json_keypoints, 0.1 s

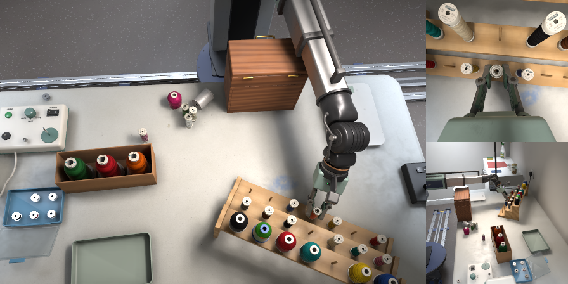R 875 51 68, 52 -18 -83, -33 -94 0, 21. Camera 1088 -258 1003, -41 6 -91, 7 100 3
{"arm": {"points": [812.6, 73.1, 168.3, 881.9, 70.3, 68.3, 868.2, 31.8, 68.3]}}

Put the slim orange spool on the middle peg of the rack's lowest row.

{"arm": {"points": [812.7, 73.1, 161.4, 880.3, 65.7, 61.3, 869.8, 36.3, 61.3]}}
